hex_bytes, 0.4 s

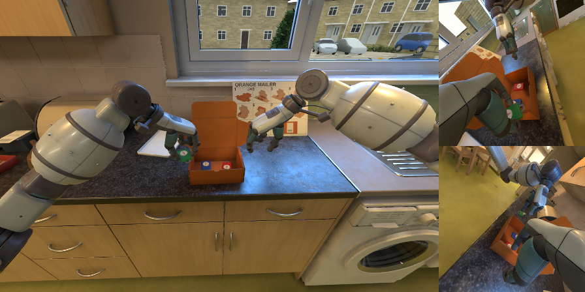R 151 351 506, -1 98 18, -100 0 -8, 31, tips 21 22 153, 22 94 155, 8 54 93. L -124 363 487, -3 100 7, -88 1 -48, 21, tips 21 -29 153, 23 -86 154, 9 -56 78. Base. Head 0 34. Camera 489, 0 56 83, 100 0 0

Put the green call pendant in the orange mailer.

800800800800800800BD28008008008008008008008008009C53A08208297BCC97F24800800800800800800800800800800800800800800
